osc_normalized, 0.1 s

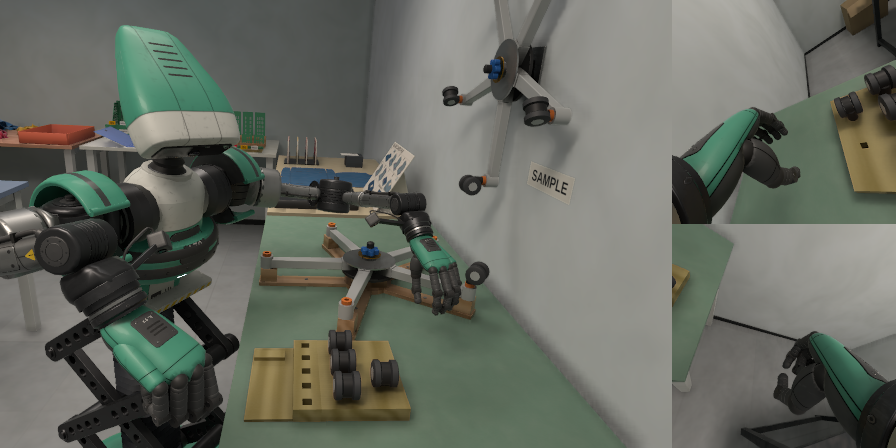R 481 -401 207, 0 0 -100, 99 10 0, 2, tips 18 35 107, 18 60 108, 6 44 75, -10 40 66, -21 39 60. L 629 154 145, 12 -11 -99, -76 63 -16, 55, tips 15 -12 125, 21 -82 126, 5 -82 126, -13 -82 122, -28 -84 109. Base. Camera 811 -723 590, -40 86 -31, 90 43 6

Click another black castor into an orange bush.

[0.000, 0.000, 0.000, 0.000, 0.000, 0.000, 0.97, 0.000, 0.000, 0.000, 0.000, 0.000, 0.000, 0.000, 0.000, 0.000, 0.000, 0.000, 0.000, 0.000, 0.000, 0.000, -0.031, -0.139, -0.020, 0.002, 0.006, -0.081, -0.13, 0.000, 0.000, 0.000, 0.000, 0.000, 0.000, 0.000, 0.000, 0.000, 0.000, 0.000, 0.000, 0.000, 0.000, 0.000, 0.000, 0.000, 0.000]
